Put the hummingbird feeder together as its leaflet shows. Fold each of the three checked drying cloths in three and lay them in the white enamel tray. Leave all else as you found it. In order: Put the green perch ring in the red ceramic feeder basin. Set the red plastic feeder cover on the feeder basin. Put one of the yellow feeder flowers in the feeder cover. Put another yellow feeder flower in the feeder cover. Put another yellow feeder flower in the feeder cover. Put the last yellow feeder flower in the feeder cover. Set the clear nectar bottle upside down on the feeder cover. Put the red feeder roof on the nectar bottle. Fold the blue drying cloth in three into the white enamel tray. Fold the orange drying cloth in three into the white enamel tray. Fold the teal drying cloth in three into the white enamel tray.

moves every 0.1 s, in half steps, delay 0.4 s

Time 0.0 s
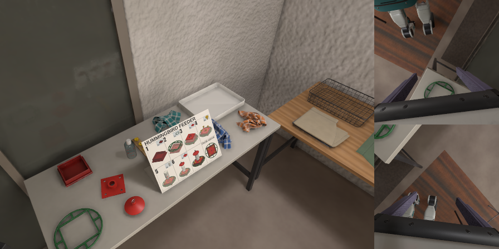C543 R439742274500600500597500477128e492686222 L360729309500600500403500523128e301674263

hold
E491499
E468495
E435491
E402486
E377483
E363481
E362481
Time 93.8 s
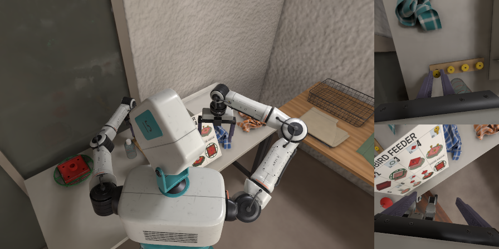C543 R535705442500600500600500494128e596649400 L424764503500600500563500422024e407700430

L500496500
hold
hold
L486498495
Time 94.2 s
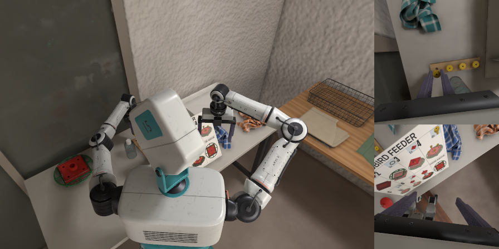C543 R535705442500600500600500494128e596649400 L424760503500600500563500422024e406698430

L468496490
L448492482
L435490479
L431490475
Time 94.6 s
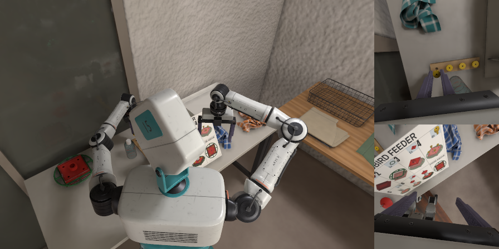C543 R535705442500600500600500494128e596649400 L424759503500600500563500422024e406698430

L431494472
L432498468
L433498466
L433498466
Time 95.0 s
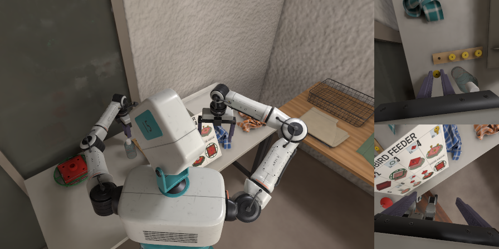C543 R535705442500600500600500494128e596649400 L412757499500600501563500422024e398698426

L433498466
L435500465
L433500463
L432500465
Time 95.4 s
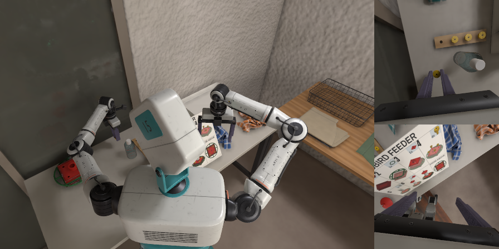C543 R535705442500600500600500494128e596649400 L397757492500600501563500422024e386698419

L433500466497500500500
L435500465
L436502463
L436504460
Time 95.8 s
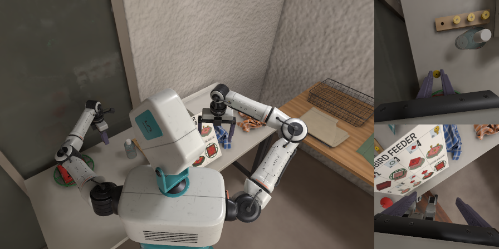C543 R535705442500600500600500494128e596649400 L382757485500600501563500422024e376698411

L437504459
L437506459500500500500
L437506459
L439508457
